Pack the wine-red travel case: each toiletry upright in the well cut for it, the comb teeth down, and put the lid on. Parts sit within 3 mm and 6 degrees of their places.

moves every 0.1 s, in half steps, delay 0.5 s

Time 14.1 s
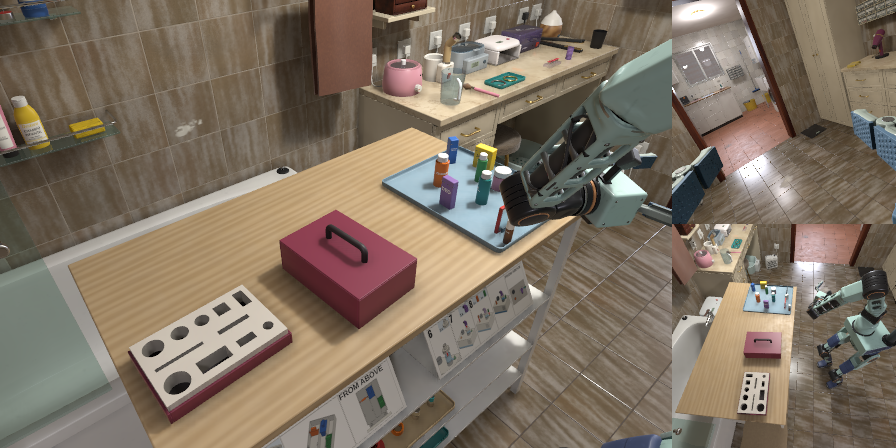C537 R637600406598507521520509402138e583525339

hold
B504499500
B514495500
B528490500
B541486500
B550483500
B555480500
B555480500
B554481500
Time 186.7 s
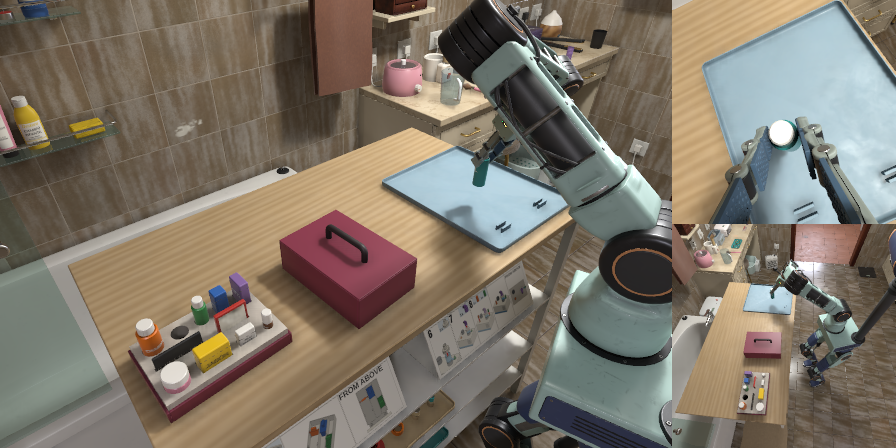C537 R583632499474585546586499551031e547542408

R408484437500476500500e490486422
R409486438499478501500e491490426
R409486438499478501500e494494429
R408490437499476501500e496498431
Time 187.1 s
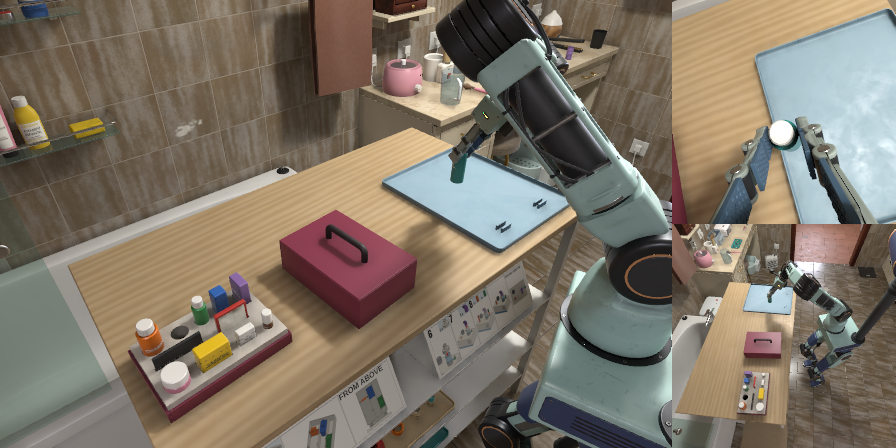C537 R566626488468585542579500562031e543536389

R409492438500476500500e497500438
R409494438500476500500e498502439
R409496438499476501500e500504443
R409496438499478501500e501504448
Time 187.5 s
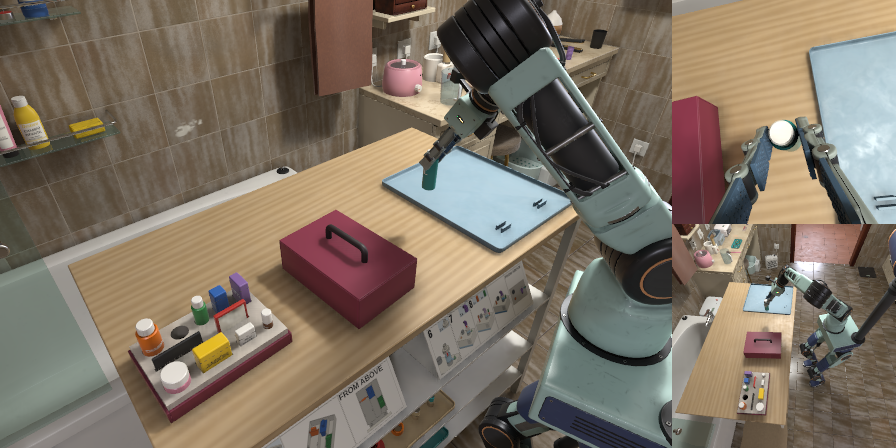C537 R546622474461585536567499574031e541534372

R411496437499478501500e501504451
R409498435499476501500e503506455
R408500437500476500500e503510460
R411500439500478500500e501510465
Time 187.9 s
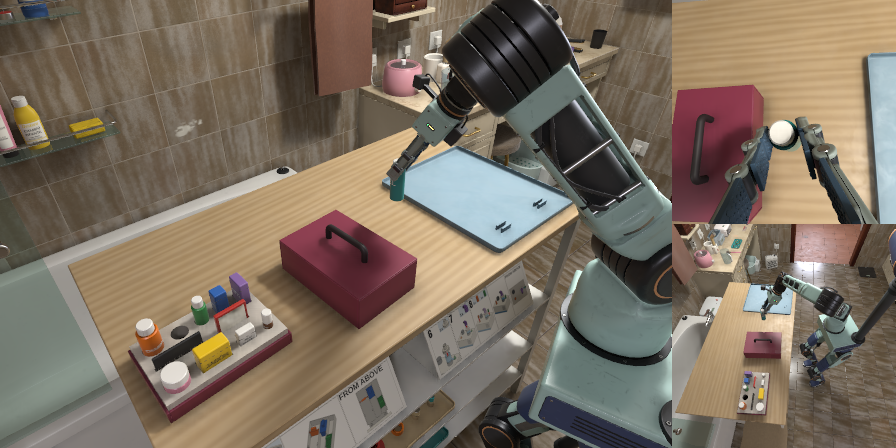C537 R526621460456585528553499585031e540535358

R409500438500478503500e500510469
R409502438500476503500e499510473
R408502437499476501500e497510477
R411502437499478501500e494512480
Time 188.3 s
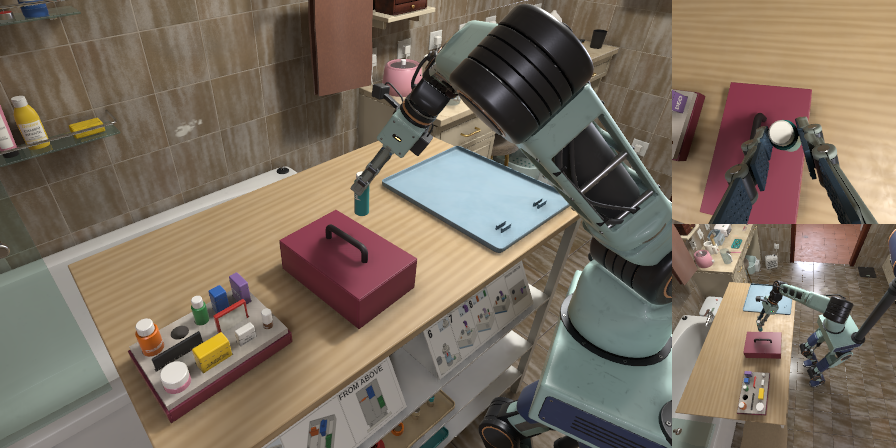C537 R504621445452585519536499593031e540536348

R412500438500478500500e491514483
R409502438501478501500e490516487
R411504439500478503500e489518492
R412504438499478501500e484520496
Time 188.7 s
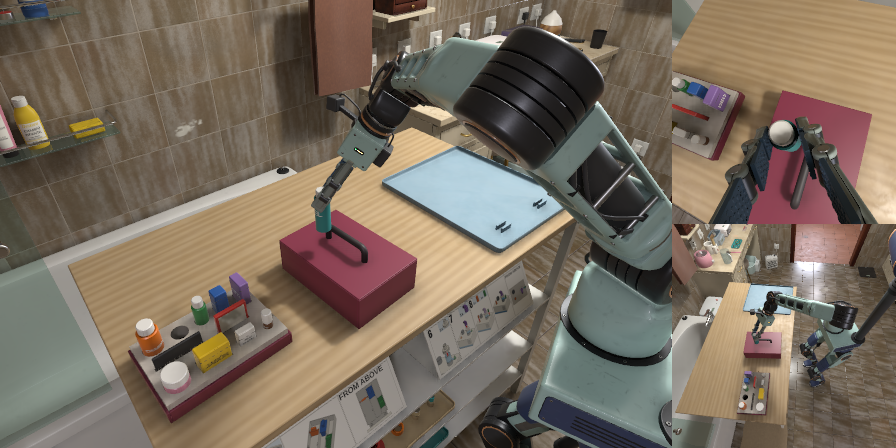C537 R486621433449585511521500598031e540539341

R411504437499476501500e482522499
R411506439500478503500e480524503
R409506438500480503500e477528506
R411508439499482501500e476532504
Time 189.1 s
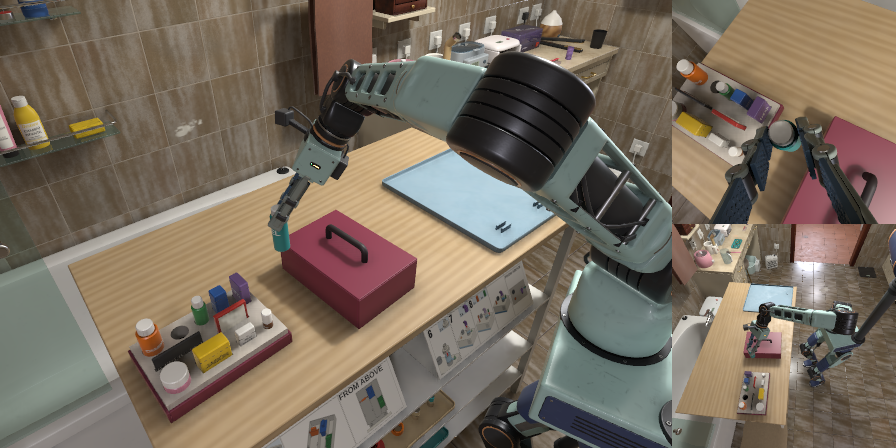C537 R466622419448585503505499600031e537543338

R414512439499484501500e473536504
R414516442500488503500
R424522449500494503500
R446538463500498503500
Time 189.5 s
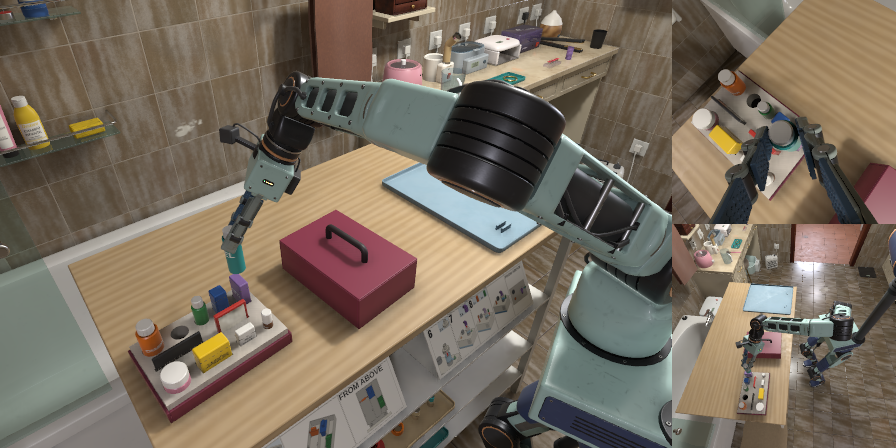C537 R446623405448585494488500599031e533549338

R470554482
R487564493
R497564500
R501550501500500500500
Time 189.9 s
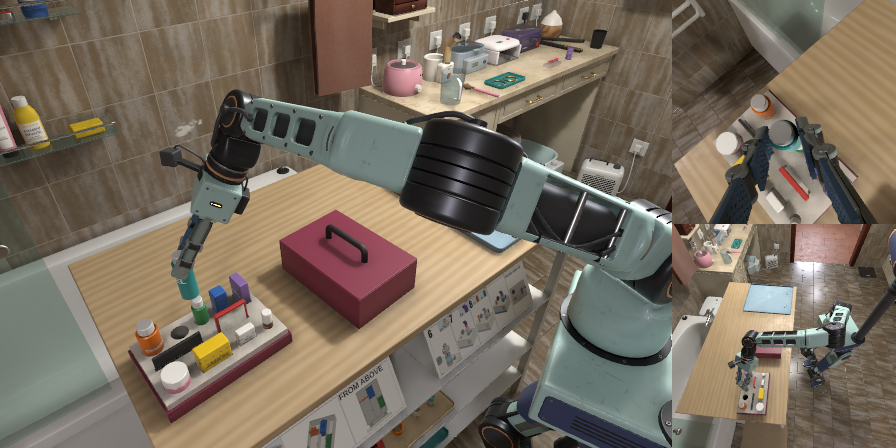C537 R426628391449586489479500598031e527557339

R503530503
R501512501
hold
hold
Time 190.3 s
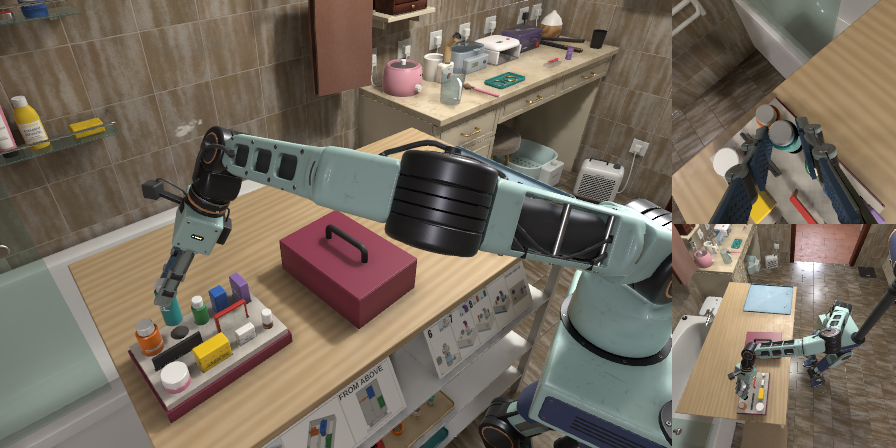C537 R423639389448585489478500598031e524563339

R500500500
R500504500
R500508500
R501510501
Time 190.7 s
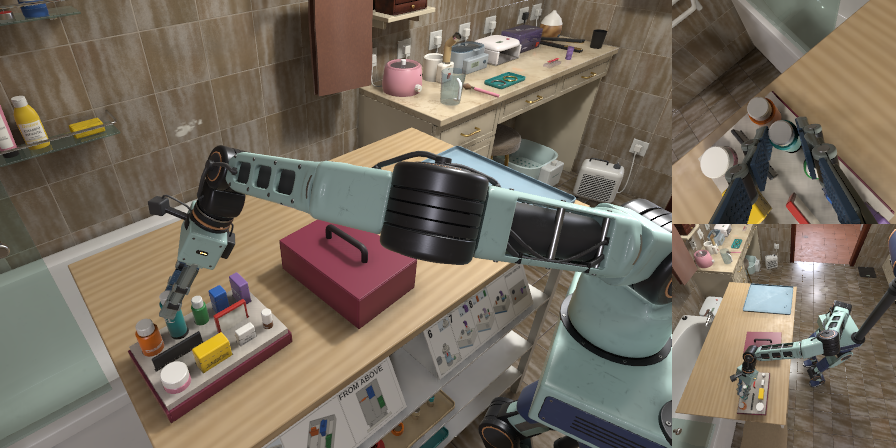C537 R424644390449585489478500598031e523565339

R501510501
R500512500
R500512500
R500510500e497512494
R501510501e496510499
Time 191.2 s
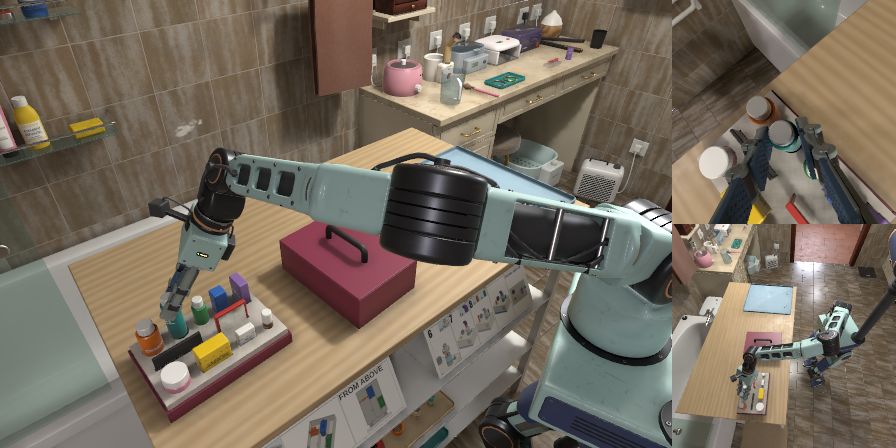C537 R424645390448585489478500598031e523566339

R500510500e499506499
R500510500
R501512499
R500510500
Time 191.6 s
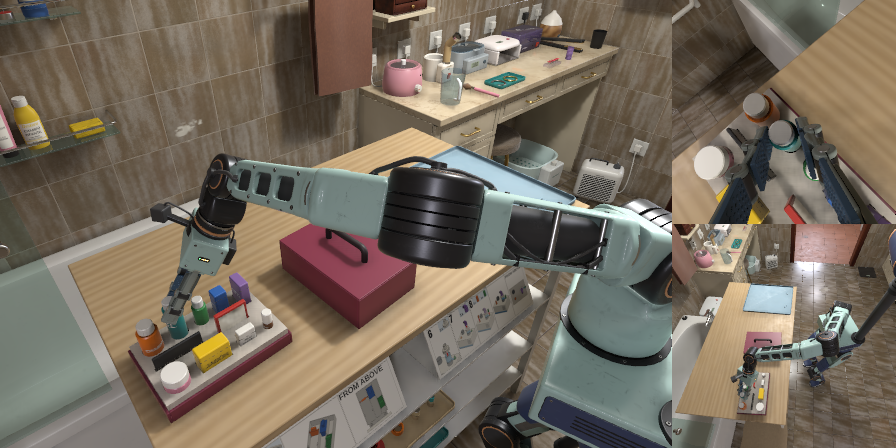C537 R424648390449585489478500598031e522567339

R500510500
R501510501
R501512501
R500510500
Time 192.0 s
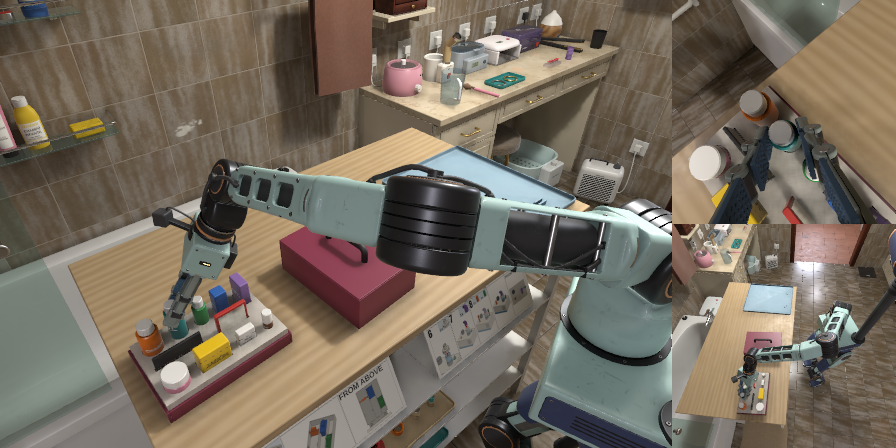C537 R424650390449585489478500598031e522569339

R500510500
R500510500
hold
R499502501
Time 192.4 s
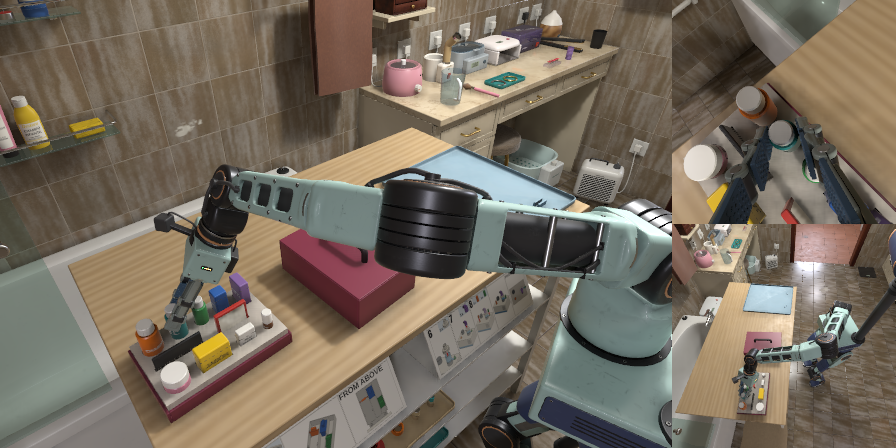C537 R424652390449585489478500598031e521570339

hold
R500502500
R500502500
hold
hold
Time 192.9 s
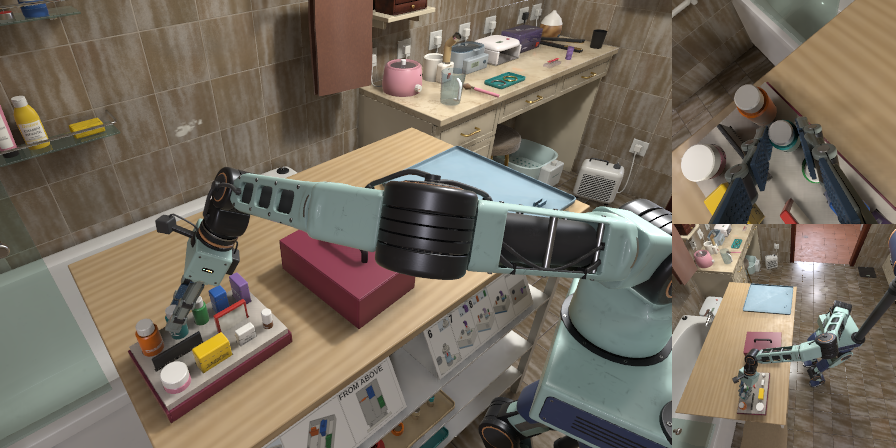C537 R424653390448585489478500598031e521570339

R500502500500500500510
R500502500500500500507
hold
hold
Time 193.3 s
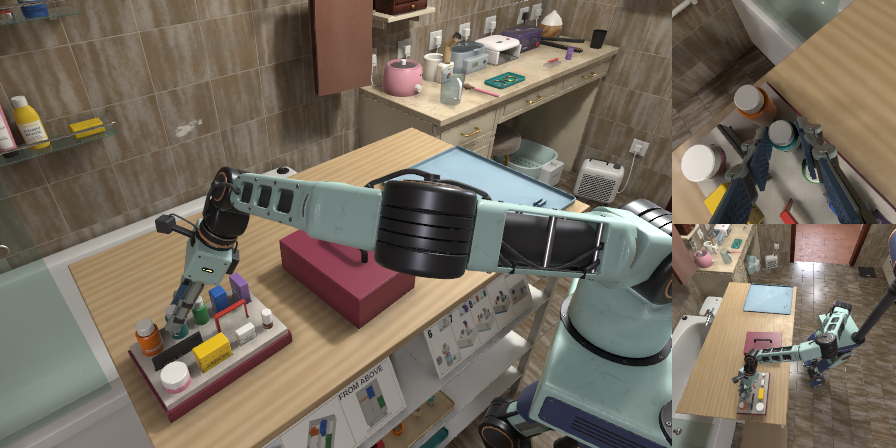C537 R424653390448585489478500598031e521570339

R500496500
R500486500
R500470500
R501448501
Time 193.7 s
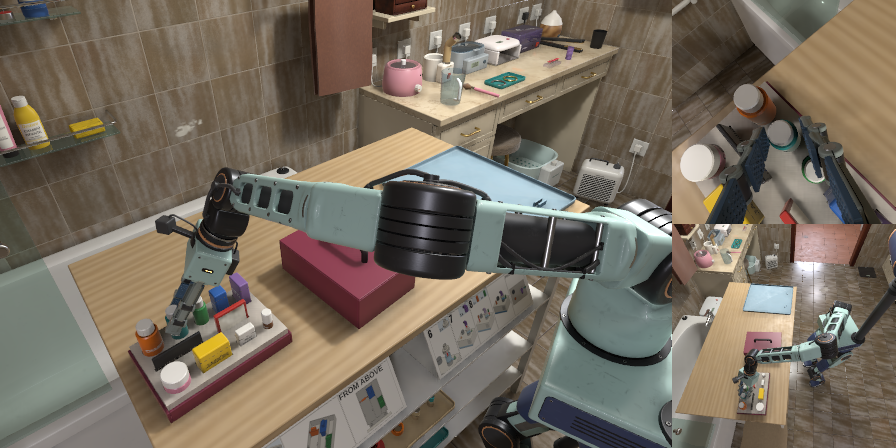C537 R424653390448585489478500598038e521570339

R507430504500502500500
R535436515503510497500
R564450530506518497500e532460465
R575468535507526496500e535470453
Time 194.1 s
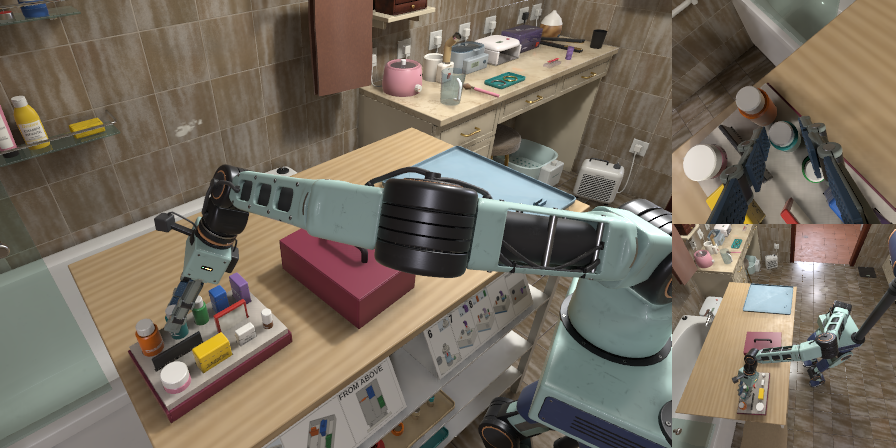C537 R424650390448585489478500598038e522568339

R578482538508532494500e532482450
R579490539510534493500
R581494538511534491496
R582498539511536491500
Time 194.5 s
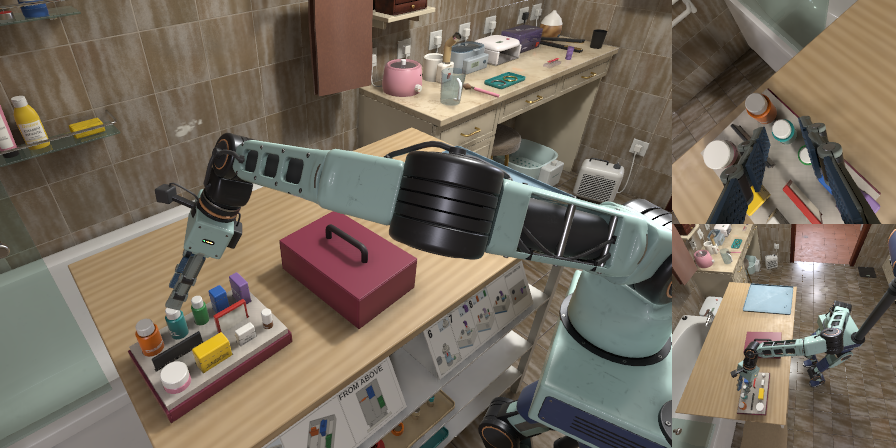C537 R431637393448585494485498599038e527559335

R579500539510534493500
R579500539510534493500e515520459
R581500541510534493500e513528459
R582502539511536491500
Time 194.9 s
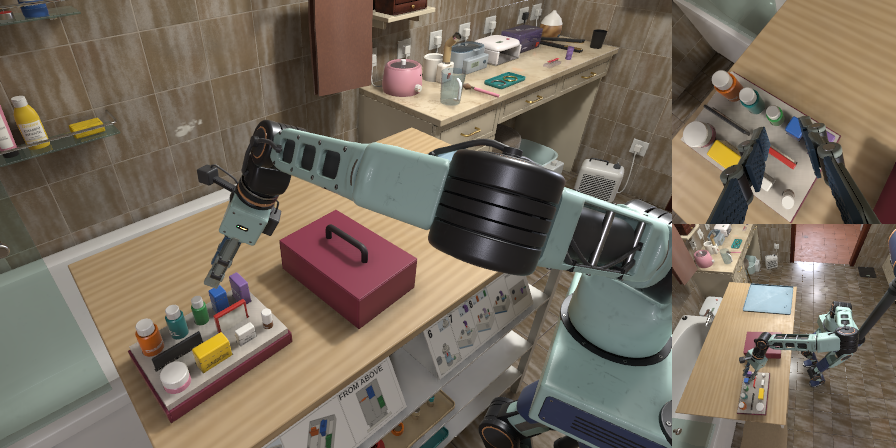C537 R449633402452587512510492599035e535556324

R584502541511536491500
R579500539510534493500
R582500539510536493500
R582500539510534493500e496542479
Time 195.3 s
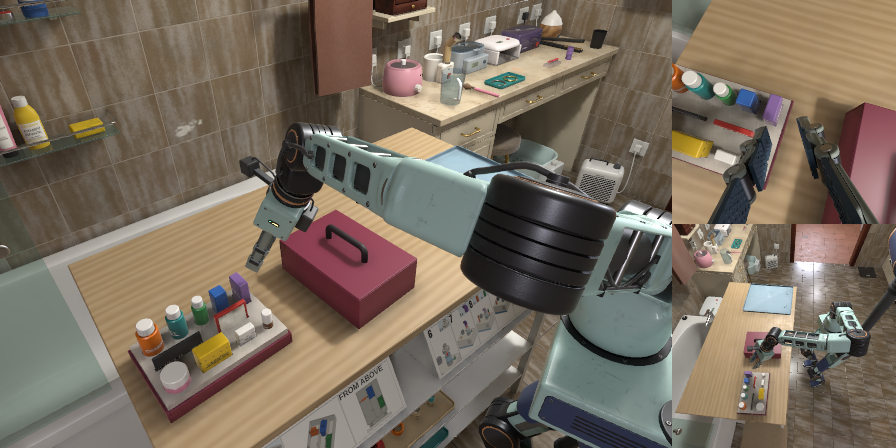C537 R466633410461587529534484593034e539558316

R578500538508532491500
R572502535506524494500
R559502528504514496500
R544500521503508497500
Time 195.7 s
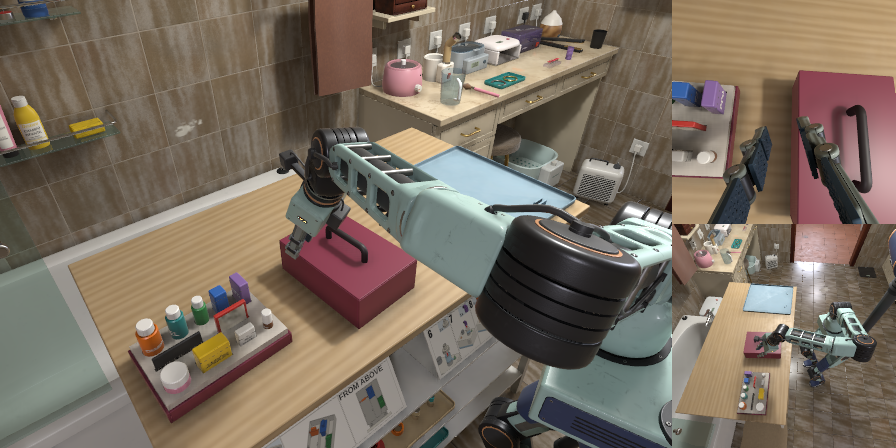C537 R484633419475586544556476579034e541564309

R525500511
R511500506
hold
hold
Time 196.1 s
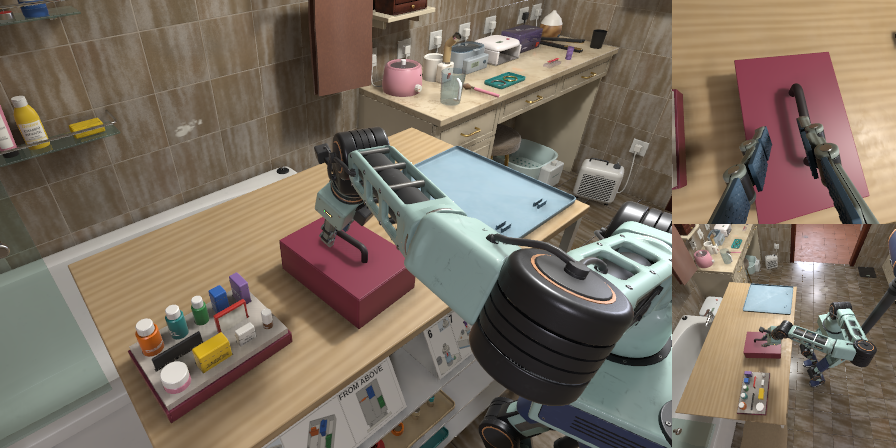C537 R500633426486585551568471567034e540569307

hold
R497516508
R494534517
R493546527
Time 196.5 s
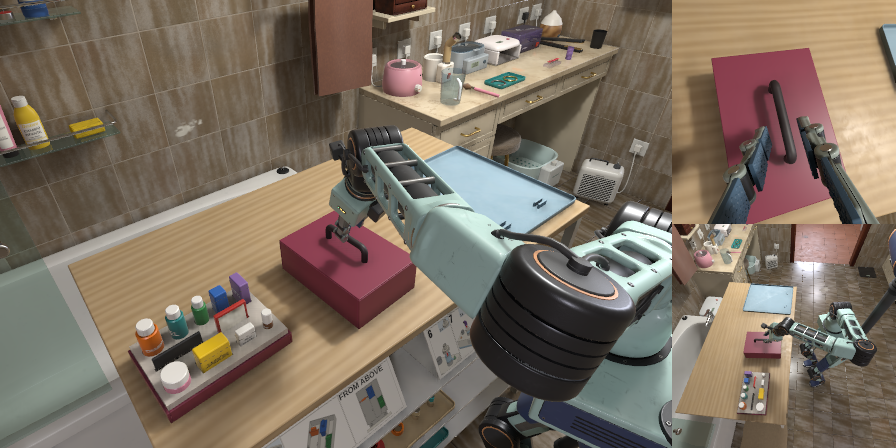C537 R503633427487585552569470566034e540568308

R493548530e470518527
R496536521
R497518511
R499510504
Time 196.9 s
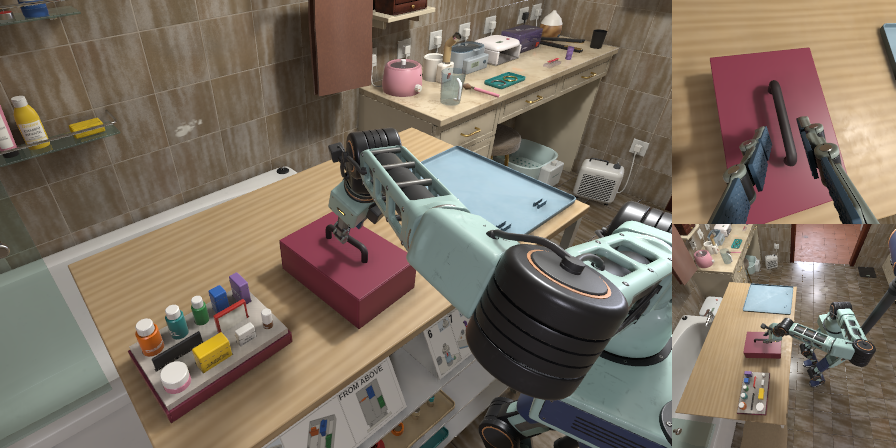C537 R502637429488585552569470566034e538569310

R499510504
hold
hold
R500500500500500500473
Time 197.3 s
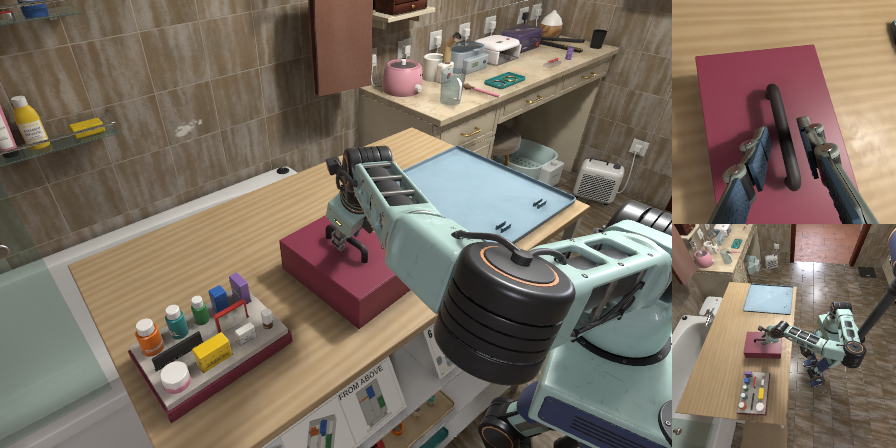C537 R501644434488585552569470566034e533572314

hold
hold
hold
hold
hold
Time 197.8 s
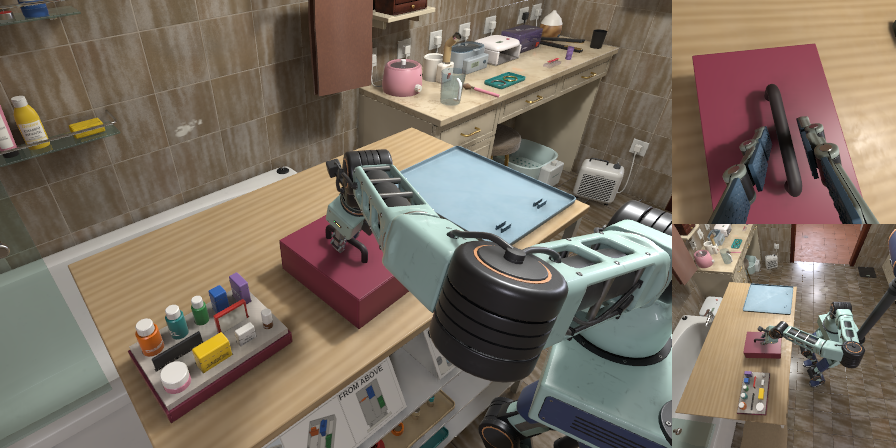C537 R501646435488585552569470566034e533572314

hold
hold
R500484500
R499466499
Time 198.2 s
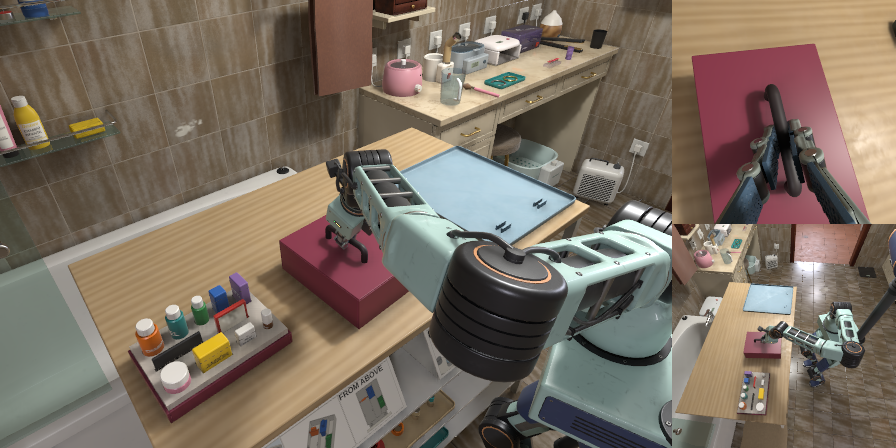C537 R501646435488585552569470566013e533572314

R494436497501494501500
R487418493501486501500e523460497
R479420484500476500500e528452497
R469436477500468500500e530450499
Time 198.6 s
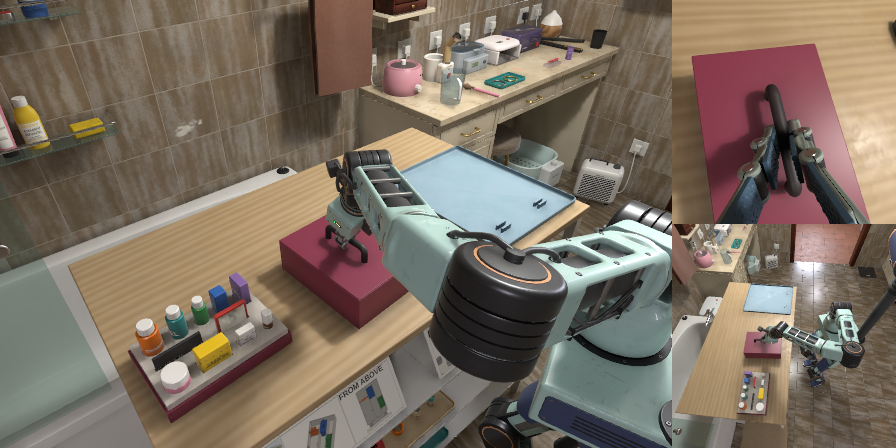C537 R501645435488585552569470566012e533572314

R460448472501462501500
R458460469500462500500
R453470465500464500500
R452476463499464501500
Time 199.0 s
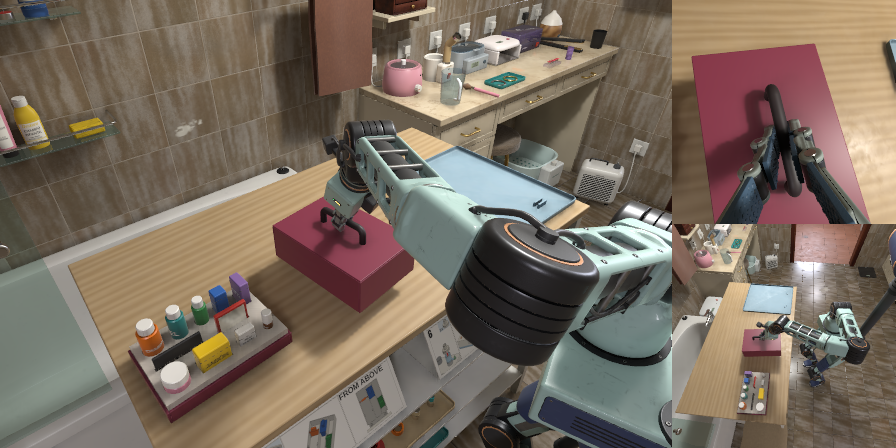C537 R498630433483585550562470573012e537563314

R449480460499462501500
R449484460500462500500
R448490459500462500500e513476513
R448492459500462503500
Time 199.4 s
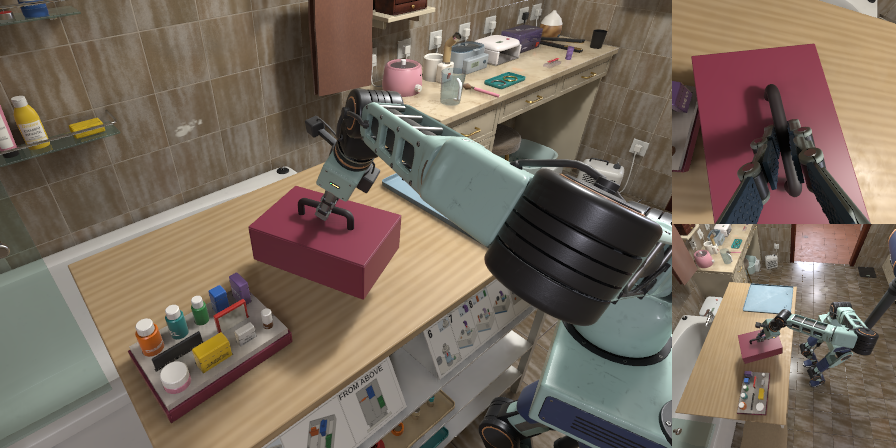C537 R489621426469585543539469587012e544553314

R449494460499464501500
R449494460499464501500
R448498459500462500500
R450498459500462500500
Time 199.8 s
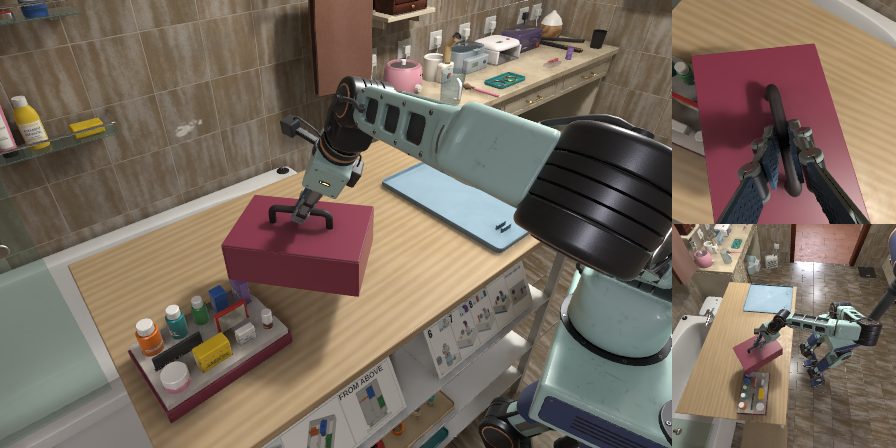C537 R478617418458585533512469594012e548546317

R449498458499462501500e490490527
R449498460500464503500
R449498460500464503500
R449498458499462501500
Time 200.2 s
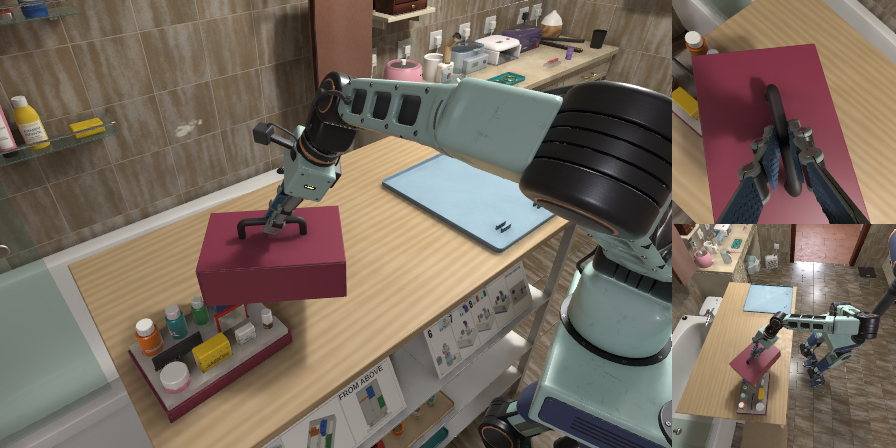C537 R465617408450585518481470593012e549541323

R448498459500464500500
R446498458499466501500
R443498455499472501500
R446502458500482503500e475524506
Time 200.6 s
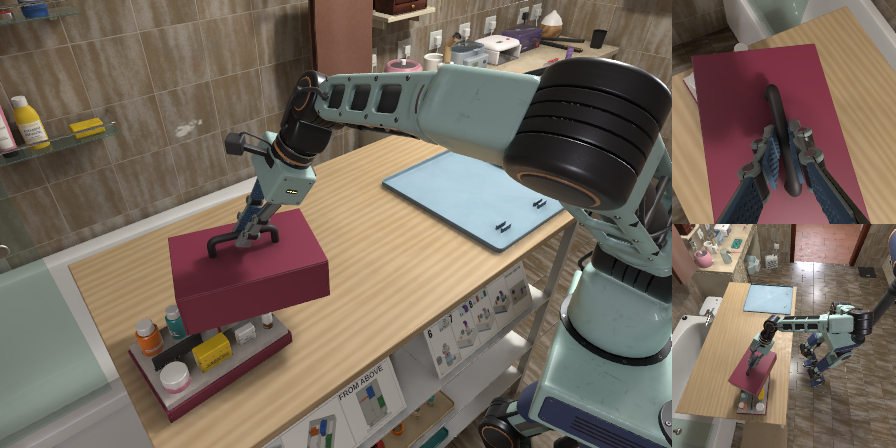C537 R455617400447585505459470586012e546539329

R466526472501492501500
R487552487
R500564500
R501564501
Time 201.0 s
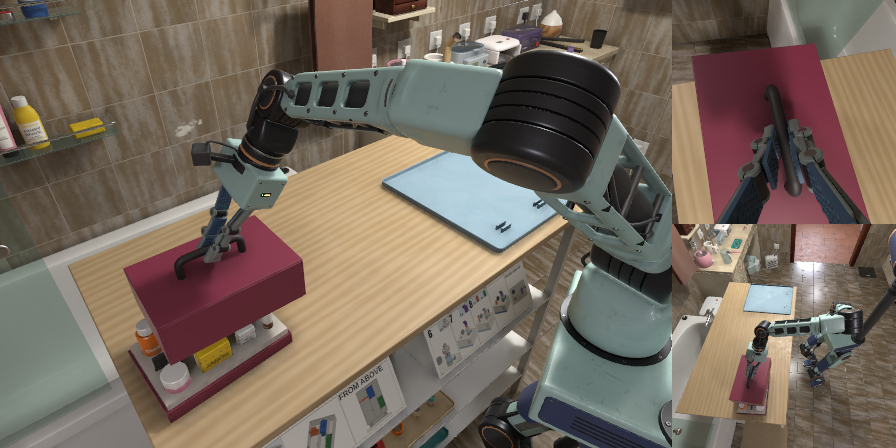C537 R443617391448585491438470573012e540541336

R501548501
R501528501
R503510500
R503502500
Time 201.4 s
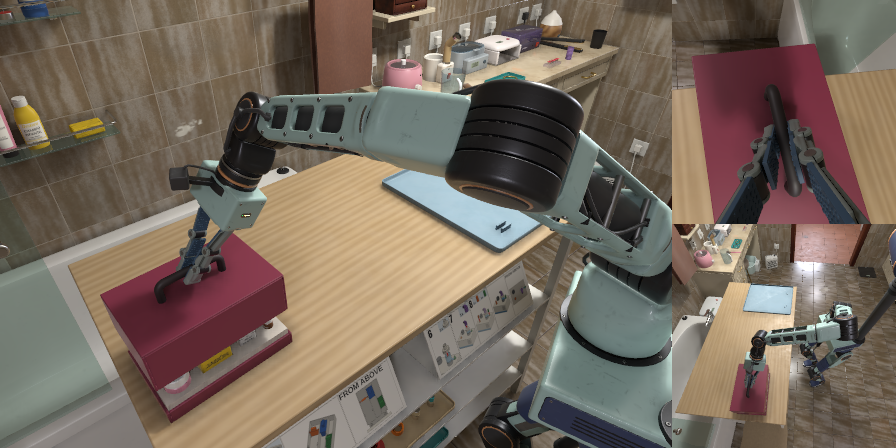C537 R438626387448585489436469570012e536547335

hold
hold
hold
R500500500
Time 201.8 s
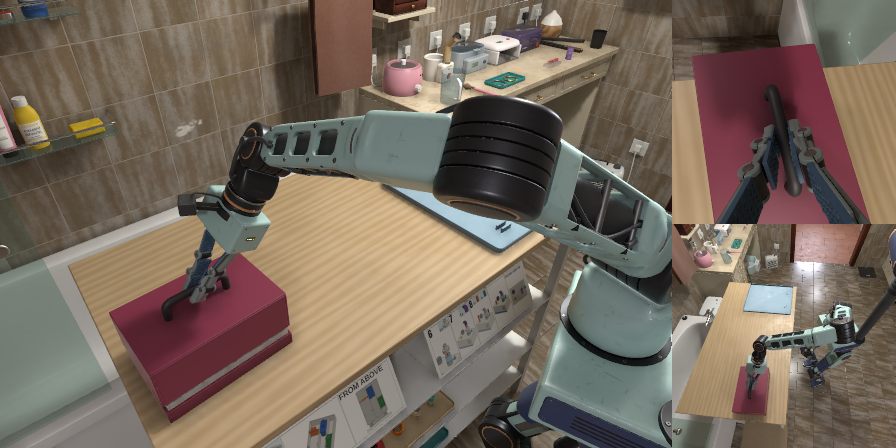C537 R438634387448585489436469570012e534549335

R500504500
R500508500
R501508501
R501508501
R500508500
R500510500
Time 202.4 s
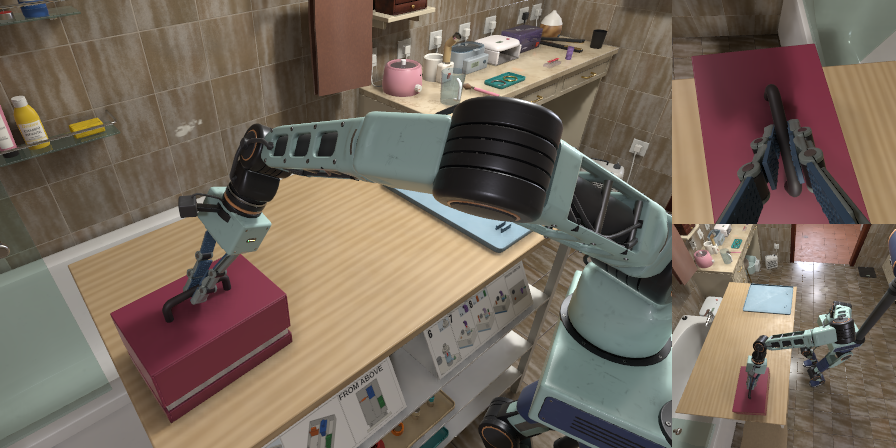C537 R438635387448585489436469570012e534549335

R500508500
R500508500
R503508500e496508493
R503508500e496508493
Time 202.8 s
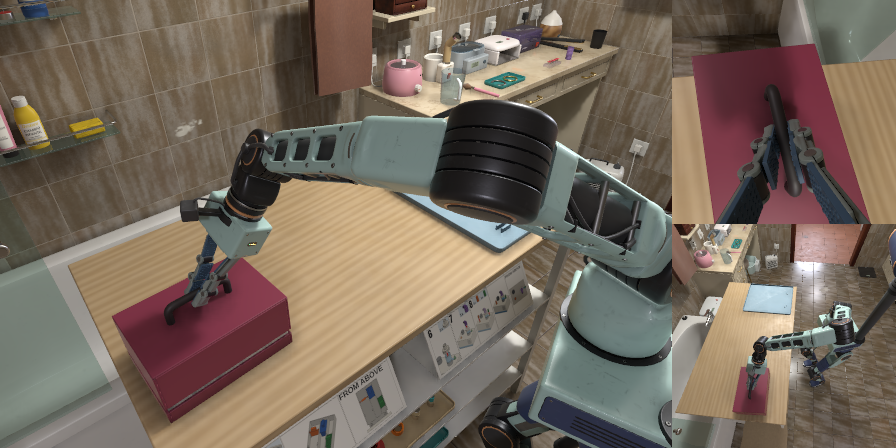C537 R438637387448585489436470570012e533550335

R501508501e497506500
Re499504501
R501510501
hold
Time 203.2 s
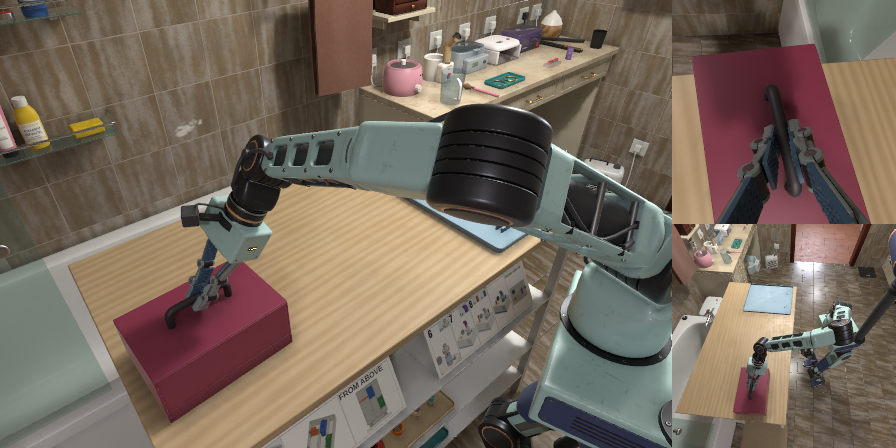C537 R438639387448585489436469570012e532551334

hold
R501506501500502500523
R501500501
R506488500499500499500
R513476501
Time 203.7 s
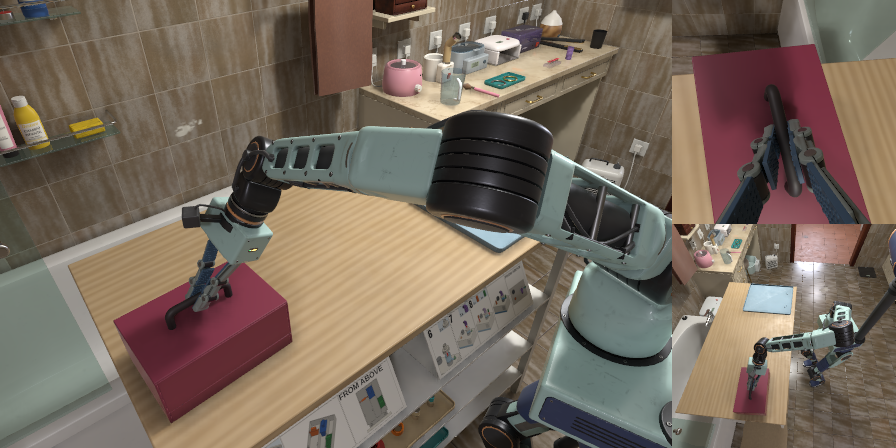C537 R438639387447584489436469570012e532552334

R525458506
R535440507500500500534
R541424507
R540418508e542456497
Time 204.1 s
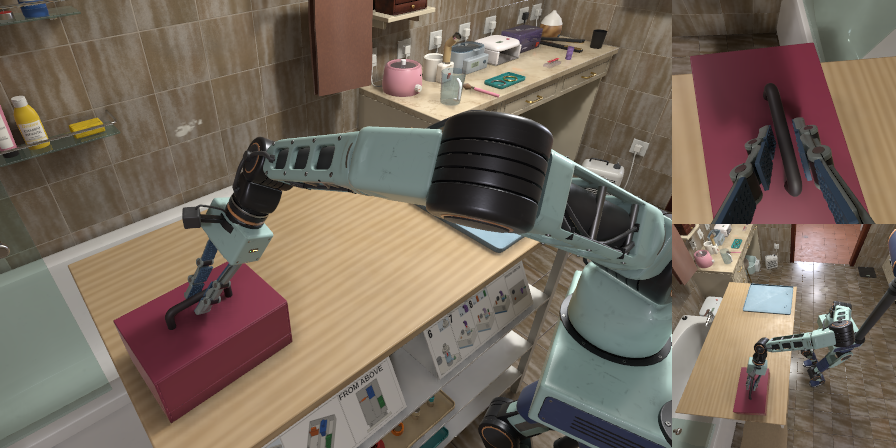C537 R439638387448585490436469571036e533551334

R533416507e540462497
R525418506e535468499
R520430503
R513448501
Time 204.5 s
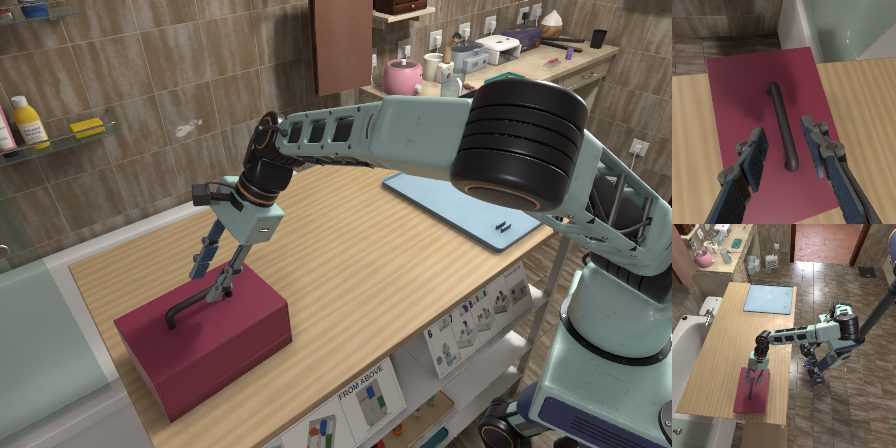C537 R446626388447584489436469571053e540542334

R506464503
R504480501
R500490500
R500496500
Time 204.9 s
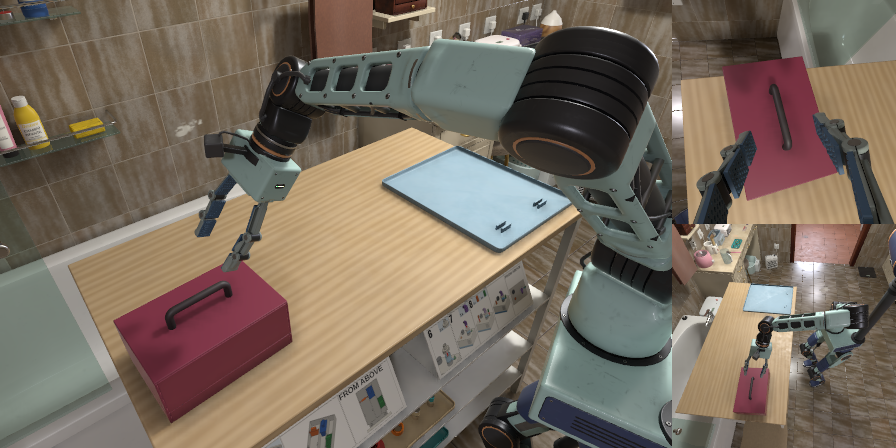C537 R452609390448585490436469571070e548535334

hold
hold
hold
hold
